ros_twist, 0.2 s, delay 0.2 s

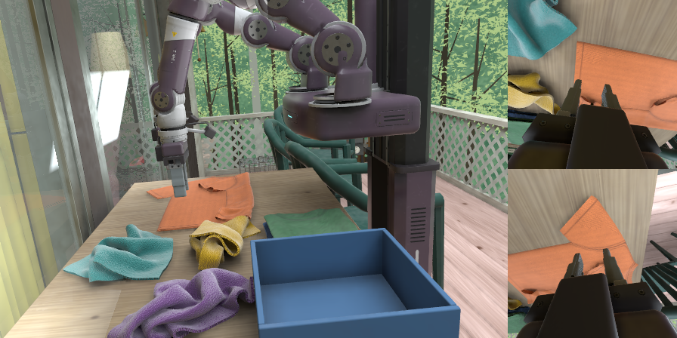R 497 -193 93, -1 0 -100, 0 -100 0, 39. L 434 79 89, -1 1 -100, 0 -100 -1, 41. Base. Camera 283 1015 373, -3 -97 -26, -100 5 -8

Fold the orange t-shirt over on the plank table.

right_twist: {linear: {x: 0.029, y: 0.001, z: -0.015}, angular: {x: -0.04, y: 0.03, z: -0.41}}
right_gripper: {position: 0.039}
left_twist: {linear: {x: 0.026, y: 0.009, z: -0.015}, angular: {x: 0.03, y: 0.03, z: 0.64}}
left_gripper: {position: 0.038}
cmd_vel: {linear: {x: 0.000, y: 0.000}, angular: {z: 0.00}}
